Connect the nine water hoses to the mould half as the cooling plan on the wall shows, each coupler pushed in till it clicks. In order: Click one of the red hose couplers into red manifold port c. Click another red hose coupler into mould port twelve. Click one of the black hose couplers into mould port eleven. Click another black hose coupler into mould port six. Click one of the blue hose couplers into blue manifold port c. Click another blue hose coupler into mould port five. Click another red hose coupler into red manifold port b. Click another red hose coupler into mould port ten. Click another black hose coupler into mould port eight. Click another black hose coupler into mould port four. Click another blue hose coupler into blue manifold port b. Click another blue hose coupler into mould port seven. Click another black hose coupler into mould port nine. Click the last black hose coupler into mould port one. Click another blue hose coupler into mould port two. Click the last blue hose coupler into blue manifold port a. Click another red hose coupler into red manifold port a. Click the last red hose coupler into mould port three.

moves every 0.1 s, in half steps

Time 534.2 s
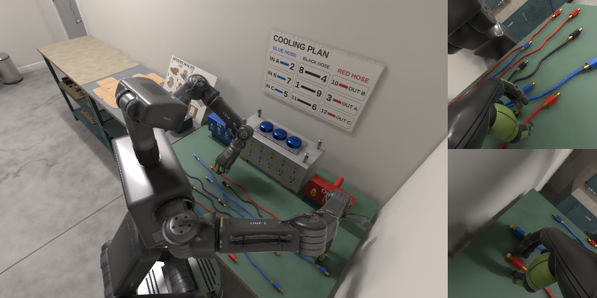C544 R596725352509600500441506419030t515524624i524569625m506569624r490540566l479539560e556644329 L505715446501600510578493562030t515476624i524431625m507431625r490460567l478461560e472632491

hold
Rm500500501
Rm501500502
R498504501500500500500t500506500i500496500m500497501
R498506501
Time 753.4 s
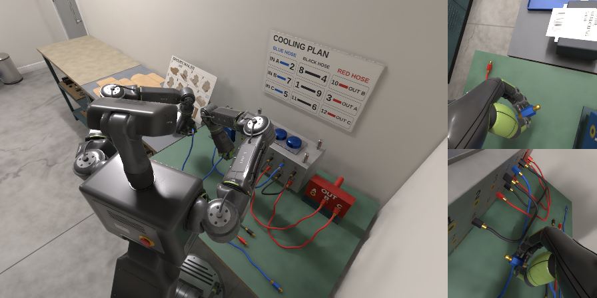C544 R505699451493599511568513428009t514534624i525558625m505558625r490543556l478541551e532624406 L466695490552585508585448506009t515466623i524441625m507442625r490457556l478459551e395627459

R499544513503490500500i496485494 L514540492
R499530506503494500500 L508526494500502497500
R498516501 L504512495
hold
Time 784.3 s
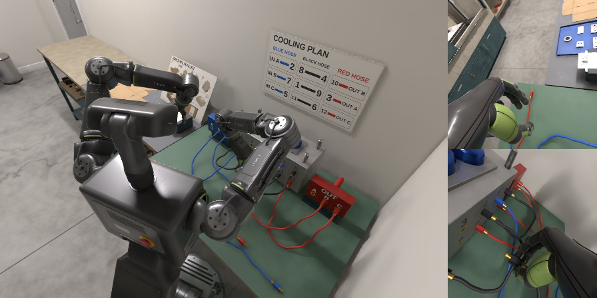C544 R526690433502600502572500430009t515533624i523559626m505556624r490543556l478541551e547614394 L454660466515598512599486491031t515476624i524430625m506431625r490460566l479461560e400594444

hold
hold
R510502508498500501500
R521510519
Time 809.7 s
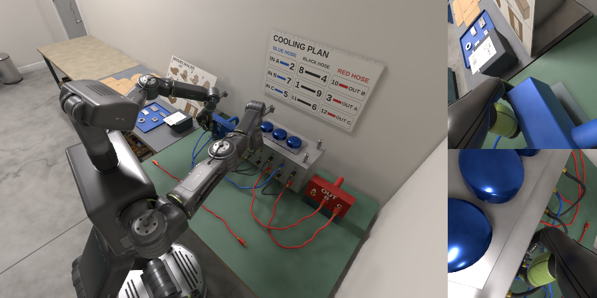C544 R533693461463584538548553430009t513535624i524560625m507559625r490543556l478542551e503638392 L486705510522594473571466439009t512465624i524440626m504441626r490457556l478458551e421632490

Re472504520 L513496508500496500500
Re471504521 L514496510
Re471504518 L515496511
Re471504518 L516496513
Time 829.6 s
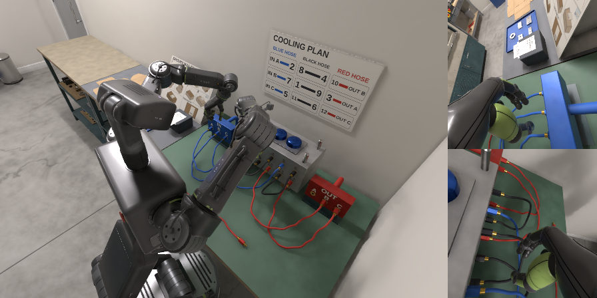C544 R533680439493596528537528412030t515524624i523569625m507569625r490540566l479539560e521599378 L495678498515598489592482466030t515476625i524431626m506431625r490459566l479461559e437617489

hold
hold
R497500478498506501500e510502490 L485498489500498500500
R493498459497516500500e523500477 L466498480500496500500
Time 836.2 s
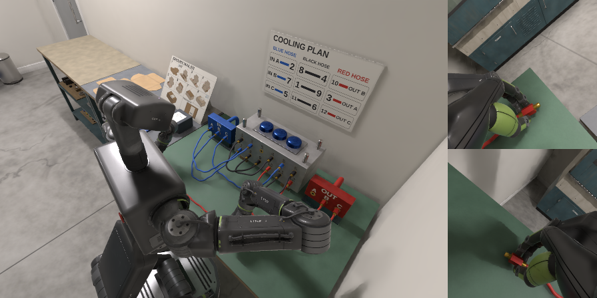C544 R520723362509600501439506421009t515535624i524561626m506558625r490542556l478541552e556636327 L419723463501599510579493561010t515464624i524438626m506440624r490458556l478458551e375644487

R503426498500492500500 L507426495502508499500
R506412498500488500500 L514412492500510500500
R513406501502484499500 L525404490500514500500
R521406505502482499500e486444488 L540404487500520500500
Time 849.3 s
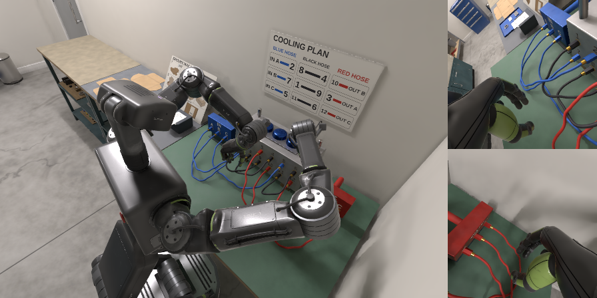C544 R579666385492599510568513428030t515524625i524569625m506569626r490540566l479539559e549609324 L516674420511599491575485435030t515476625i524431625m506431626r490460566l479461559e475606454

hold
hold
hold
hold
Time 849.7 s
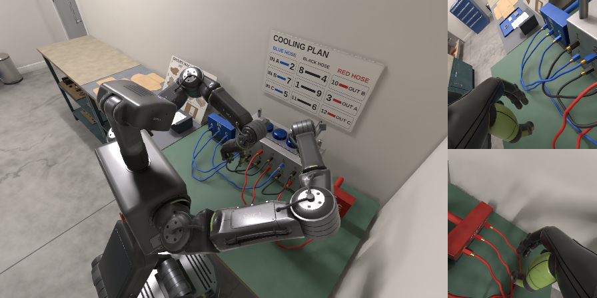C544 R579666385492599510568513428030t515524625i524569625m506569626r490540566l479539559e549609324 L516674420511599491575485435030t515476625i524431625m506431626r490460566l479461559e475606454

done
